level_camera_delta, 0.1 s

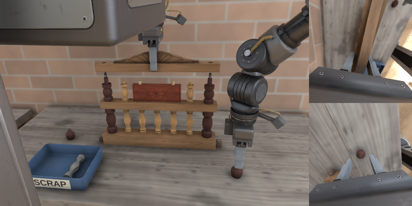R 221 429 565, 0 100 0, -27 0 -96, 52. L -7 203 753, 0 100 0, -15 0 -99, 36. Camera 495, -2 41 91, 100 4 0

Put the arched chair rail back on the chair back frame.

R500500500 L500516498500500500464
